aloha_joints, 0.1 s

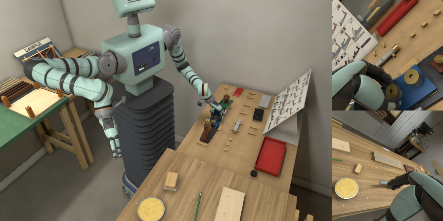R joints 30 114 -28 118 -122 73 -137, 396 -465 421, 0 0 -100, 87 -50 0, 81, tips 13 -10 103, 18 89 104, 3 90 105. L joints -8 28 -22 112 17 -82 78, 346 279 41, 0 -1 -100, -92 -39 1, 24, tips 14 -20 104, 20 -55 105, 6 -57 105. Torso joints 431. Base. Camera 972 -768 1081, -55 54 -63, 72 69 -5
[-0.145, 0.494, -0.384, 1.957, 0.302, -1.423, 1.362, 0.30, 0.014, -0.020, 0.104, 0.020, -0.055, 0.105, 0.006, -0.057, 0.105, 0.526, 1.984, -0.483, 2.054, -2.121, 1.280, -2.385, 1.00, 0.013, -0.010, 0.103, 0.018, 0.089, 0.104, 0.003, 0.090, 0.105, 0.431, 0.000, 0.000, 0.000]

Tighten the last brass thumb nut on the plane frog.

[-0.152, 0.337, -0.329, 1.937, 0.193, -1.584, 1.511, 0.25, 0.013, -0.025, 0.103, 0.019, -0.054, 0.104, 0.006, -0.056, 0.104, 0.526, 1.984, -0.482, 2.058, -2.123, 1.283, -2.383, 1.00, 0.013, -0.010, 0.103, 0.018, 0.089, 0.104, 0.003, 0.090, 0.105, 0.431, 0.000, 0.000, 0.000]
